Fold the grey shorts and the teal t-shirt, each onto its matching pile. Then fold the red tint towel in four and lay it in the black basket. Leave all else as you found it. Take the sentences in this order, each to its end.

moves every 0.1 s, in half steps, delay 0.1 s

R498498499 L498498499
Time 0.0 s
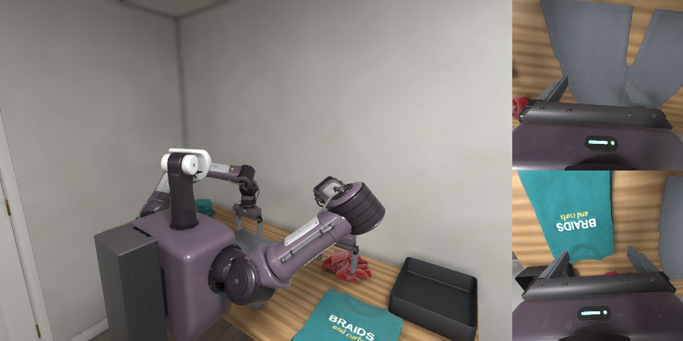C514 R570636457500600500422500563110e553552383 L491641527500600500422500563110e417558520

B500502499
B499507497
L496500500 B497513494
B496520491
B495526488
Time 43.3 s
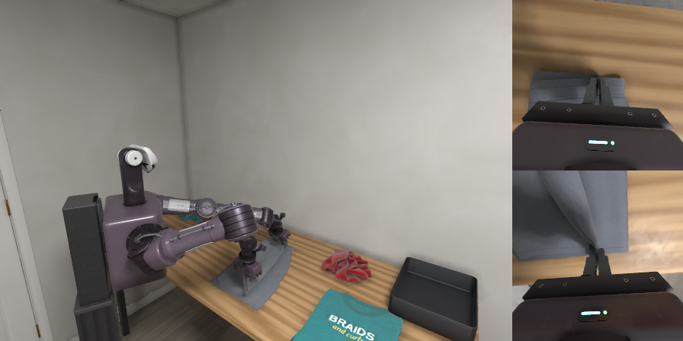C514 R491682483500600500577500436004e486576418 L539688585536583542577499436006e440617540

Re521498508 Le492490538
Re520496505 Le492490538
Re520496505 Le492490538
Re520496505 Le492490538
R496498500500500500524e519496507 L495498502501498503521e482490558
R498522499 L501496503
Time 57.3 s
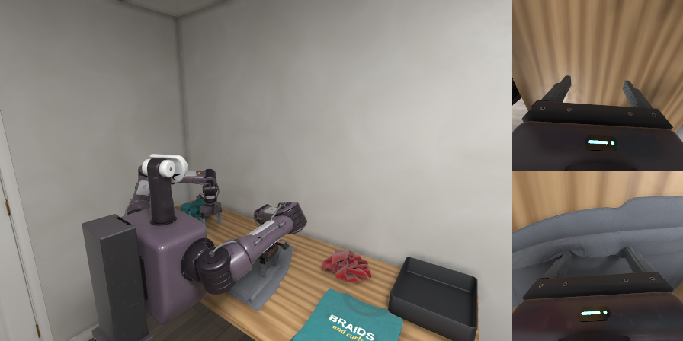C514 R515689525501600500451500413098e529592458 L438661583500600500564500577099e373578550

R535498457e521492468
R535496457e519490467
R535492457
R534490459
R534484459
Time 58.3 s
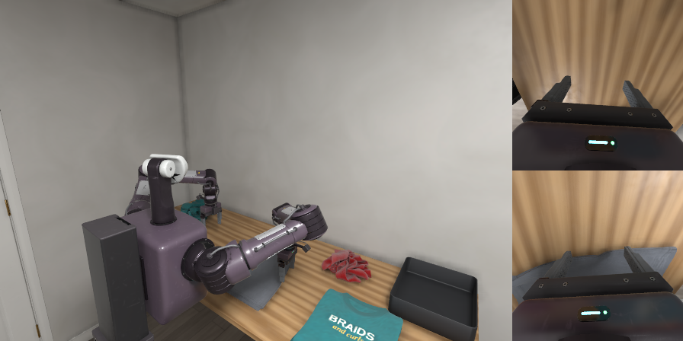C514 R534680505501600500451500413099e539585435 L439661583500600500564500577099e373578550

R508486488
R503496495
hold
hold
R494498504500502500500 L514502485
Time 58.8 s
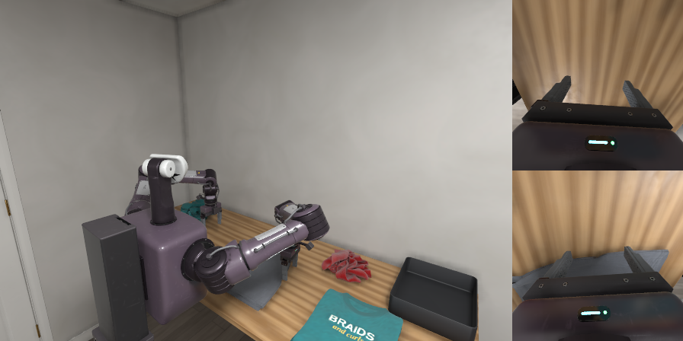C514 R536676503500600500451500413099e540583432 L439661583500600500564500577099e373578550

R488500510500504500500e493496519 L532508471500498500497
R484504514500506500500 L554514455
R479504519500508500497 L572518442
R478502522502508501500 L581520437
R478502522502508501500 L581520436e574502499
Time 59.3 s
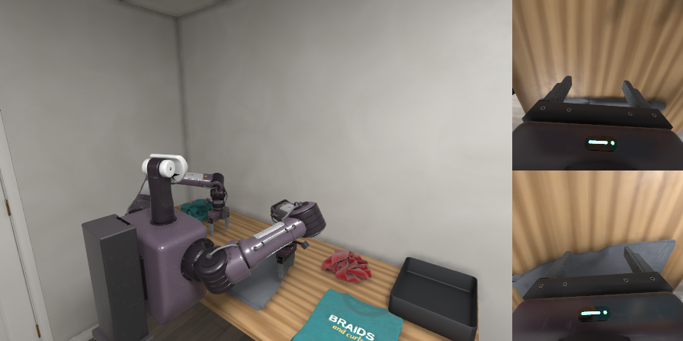C514 R532676507500600500446500416099e538583436 L452664573500600500563500577096e381578551

R476504521500508500500 L577518436e576502496
R476502521500508500500 L573518438498500499497e574506495
R479502521500508500500 L568520445
R480506517500508500496 L564524449
R484506514502508501500 L553524457
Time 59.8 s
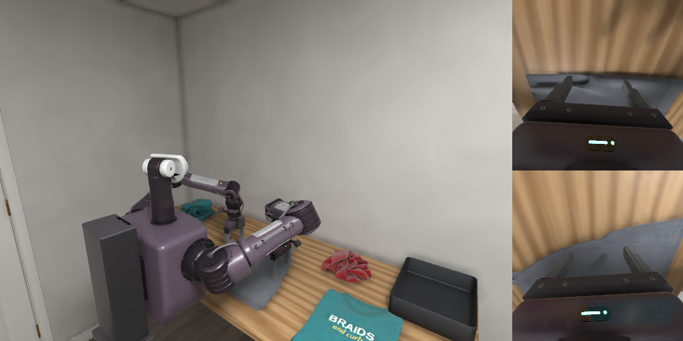C514 R526678514500600500440500420091e536584443 L474671557500600500563500577093e400579550

R486506511502508501500 L540524464
R487510507 L530528472
R491514504500502500500 L521532479
R494522504 L514536485
R494528504 L512538486
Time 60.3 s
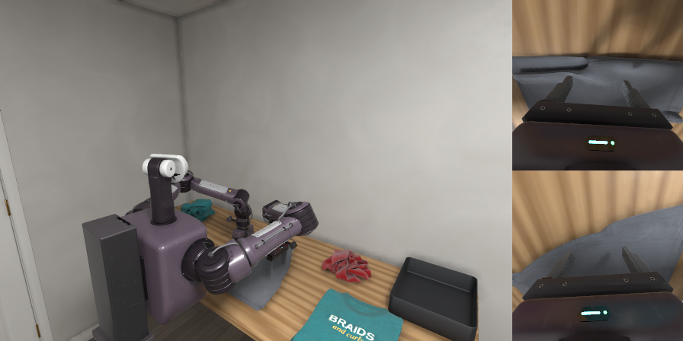C514 R523681516500600500436500423092e535587446 L484679549500600500563500577093e412584549

R494532504 L511540487
R495532502 L510538489e525518495
R496526500 L509530491
R496516500 L506520492
R496508498 L503510495
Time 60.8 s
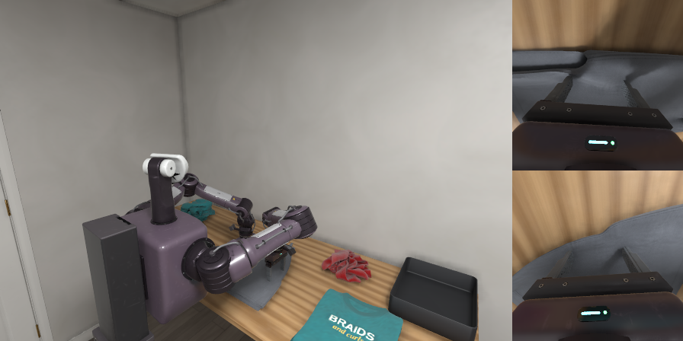C514 R522689517500600500436500423092e535591449 L487689546500600500563500577093e418589548

hold
R498498499
L496498498500500500497
hold
hold
R498498499 L498498499
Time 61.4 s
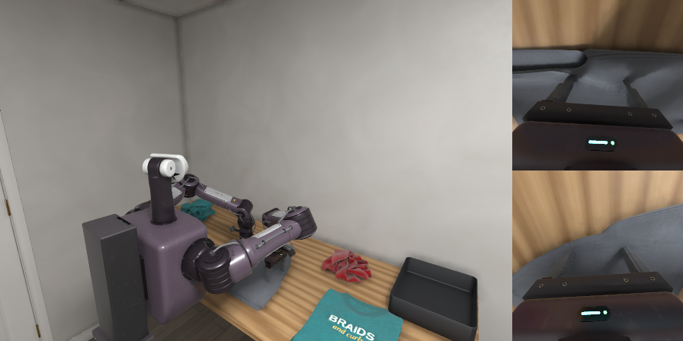C514 R522690517500600500436500423092e535592449 L487690546500600500563500577090e418590548

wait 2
R498500499 L498500499
R498502499 L498502499500500500503
R498504499 L498504499
L498504499
R499502497
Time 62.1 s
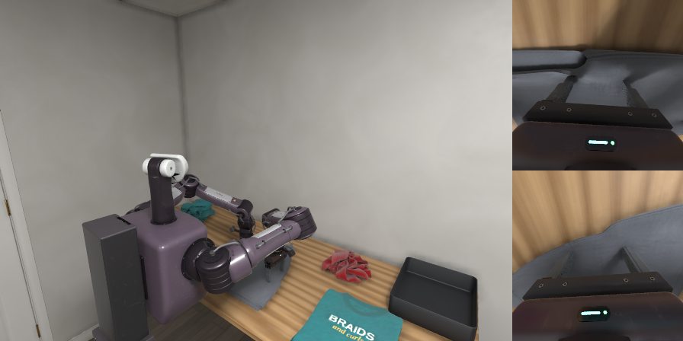C514 R522691518500600500436500423092e535592450 L487691546500600500563500577092e418591548

R499502497 L496500498500500500497
R499504497 L498502499
L498502499
R498502499 L499502497500500500509
R498504499 L499502497
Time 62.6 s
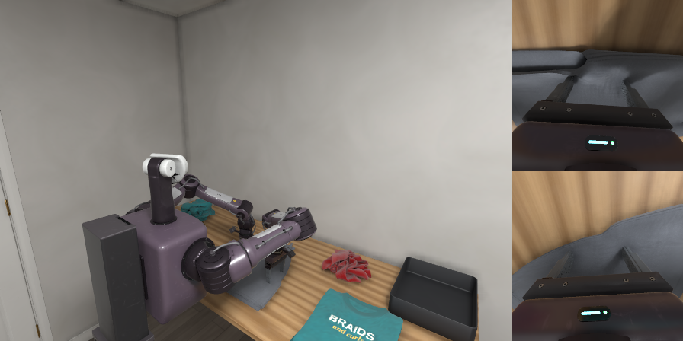C514 R522692518500600500436500423092e535593450 L487692546500600499563501577090e419591548

L498502499
L498504499
R499504497500500500494 L498504499500500500494
R499506497
hold
L498504499
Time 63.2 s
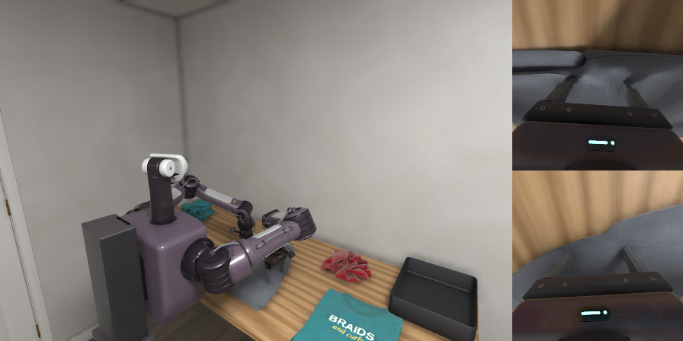C514 R522692518500600500436500423092e535593450 L487692546500600500563500577092e419592548

hold
hold
R499506497500500500494 L498506499500500500494
hold
L496504498500500500497
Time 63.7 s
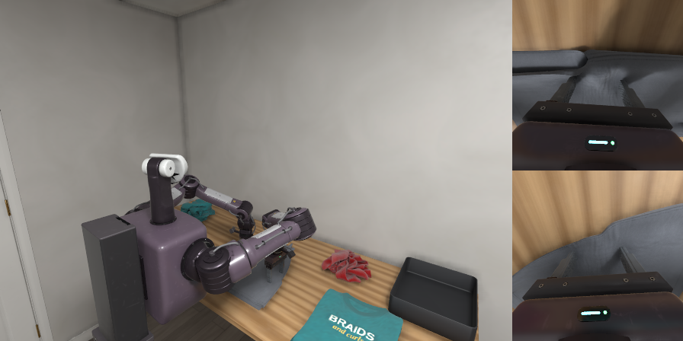C514 R522692518500600500436500423080e535593450 L487692546500600500563500577081e419592548

hold
R499506497498500499494 L498504499500500500496
hold
R497506496500500500497
hold
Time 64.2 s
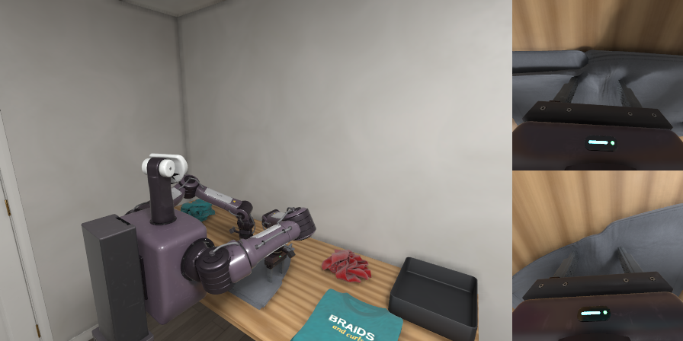C514 R522692518500600500436500423075e535593451 L487692546500600500563500577074e419592548

R499504497500500500496 L498506499500500500494
hold
R499506497 L496504498500500500497
hold
R499506497500500500493 L498506499499500502496
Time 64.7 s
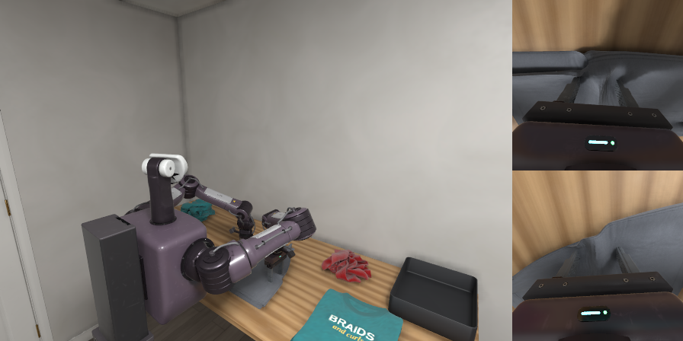C514 R522692518500600500436500423068e535593450 L487692546501600500563500577066e418592548

hold
R499504497
hold
R499506497500500500494 L496506498500500500494
hold
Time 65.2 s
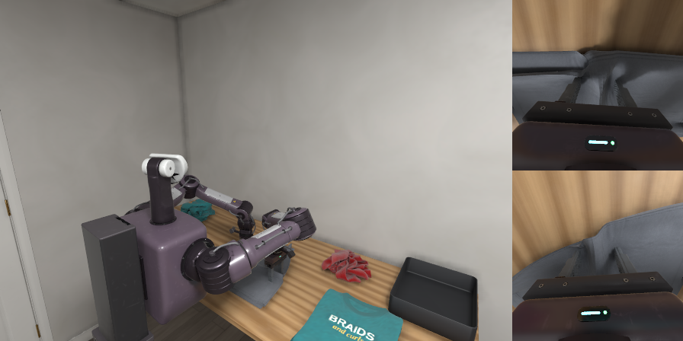C514 R522692518500600500436500423056e535593450 L487692546500600500563500577057e419592548

L496506498500500500497
hold
R499506497500500500494 L498506499500500500496
hold
hold
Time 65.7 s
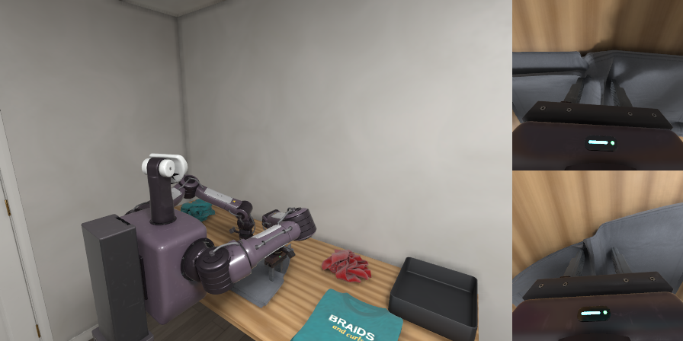C514 R522692518500600501436500423050e535593450 L487692546501600500563500577051e419592548

hold
R499506497498500499494 L498508499499500502494
hold
R499506497500500500497 L496506498502500501497
hold
R499506497500500500496 L496508498500500500496
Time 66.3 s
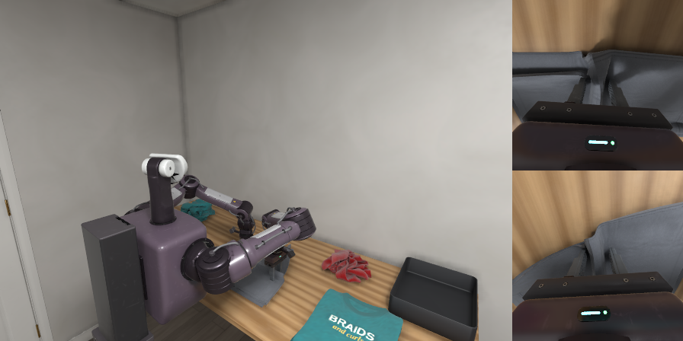C514 R522692518500600500436500423042e535593450 L487692546500600500563500577042e419592548

hold
hold
hold
R499506497500500500494 L496506498500500500493
hold
R499504497500500500497 L498508499
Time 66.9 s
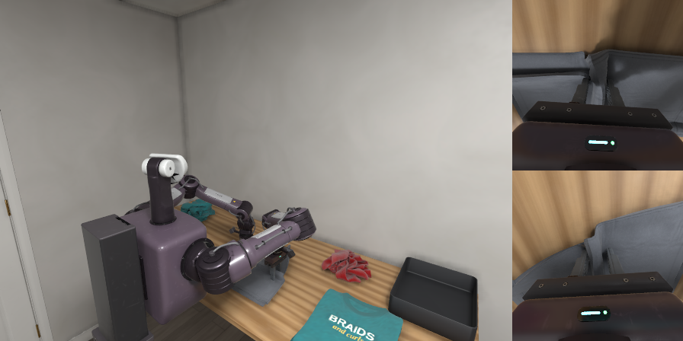C514 R522692518500600500436500423033e535593450 L487692546500600500563500577033e419592548

hold
R499506497500500500496 L498506499499500502494
hold
hold
hold
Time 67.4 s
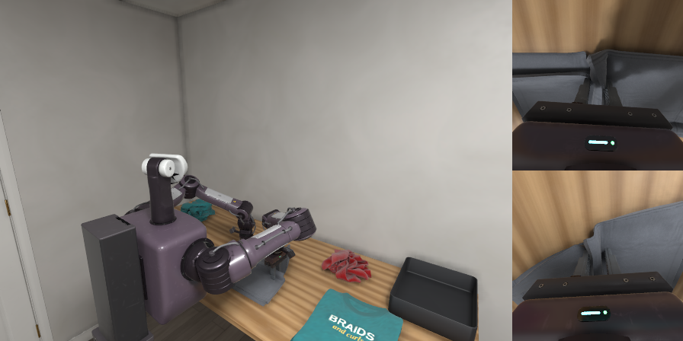C514 R522692518500600501436500423026e535593450 L487692546500600500563500577027e419592548

R498506499499500502493 L496508498500500500493
hold
L498506499
R499508497
R499508497500498500493 L498508499500500500494
hold
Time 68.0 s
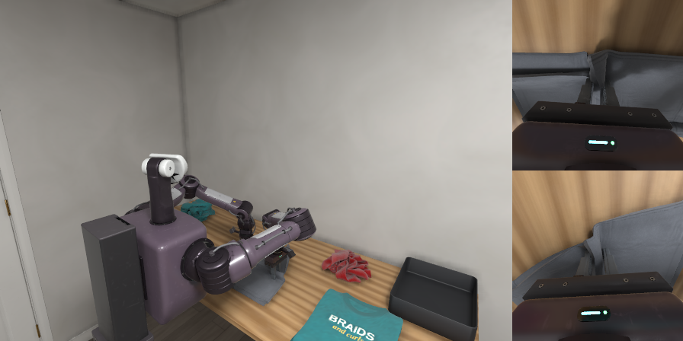C514 R522692518499600500436500423020e535593450 L487692546500600500563500577020e419592548

hold
hold
R500506500499500497493 L496506498500500500492
R500506500499500497493 L496506498500500500492
R498506499500500500495 L497508501
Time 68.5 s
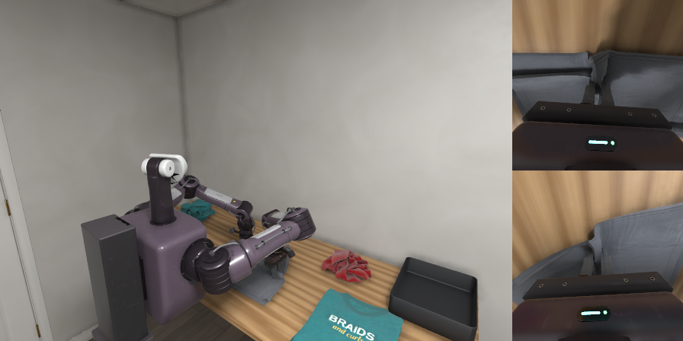C514 R521692518500600500436500423010e535593451 L487692546500600500563500577009e419592548

R499506497500500500495
hold
L497506501
R499508497
hold
R499506497
hold
L497508501
hold
L497506501
R499508497
hold
hold
R499506497
L497508501
hold
hold
R499508497 L497506501
hold
hold
R499506497
L497508501
hold
hold
L497506501
R499508497
hold
hold
R499506497 L497508501
hold
hold
hold
R499508497 L497506501
hold
R499506497
hold
L497508501
hold
L497506501
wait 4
R499508497 L497508501
hold
R499506497
L497506501
hold
hold
L497508501
hold
L497506501
hold
hold
hold
R499498497 L497498501
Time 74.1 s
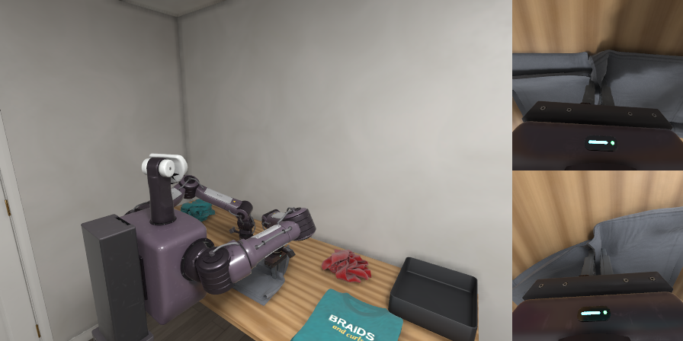C514 R522692518500600500436500423008e535593451 L487692546500600500563500577009e419592548

R499488497501502498500 L497488501503500499500
R499474497503502499500 L500474500
R499462497504500497500 L498460499504500497500
R499456497504500497500 L498456499504500497500
R499458497504500497500 L497456501504500497500
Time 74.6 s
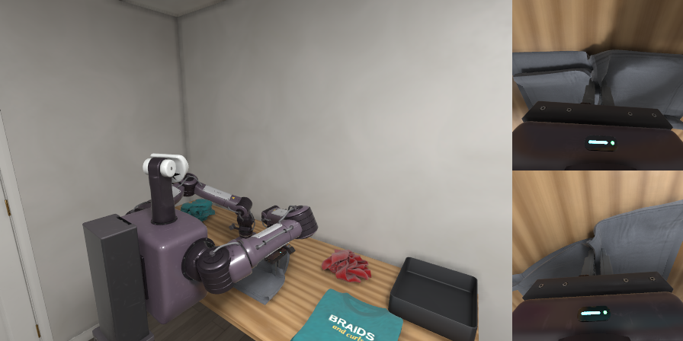C514 R522686518501600502436502423008e535591448 L487686546502600502563498577009e417589548

R500458500 L500458500504500497500
R500460500502500496500 L500458500504500497500
R501458498 L497458501
R499458497504500497500 L498458499504502497500
R498458499504500497500e490468493 L498460499
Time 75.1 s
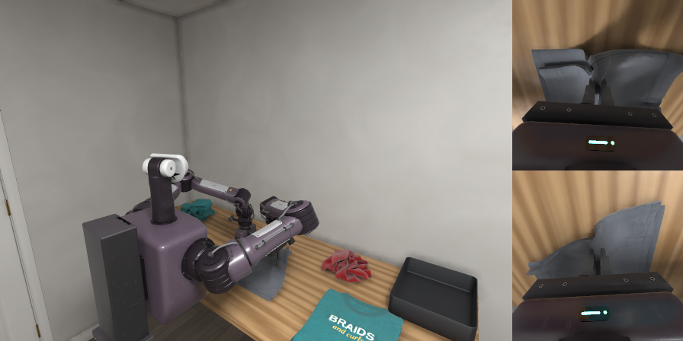C514 R522676518503600504436505423008e535585445 L487675547504600504563495577009e414583548

R501458498504502497500e484460496 L498458499504500497500
R501458498504502497500e487468494 L500458500504500497500e496474489
R499460497504500497500 L499460502504500497500e499468484
R501466498 L498466499503500499500e499472484
R501476498501500498500 L498476499e502480487
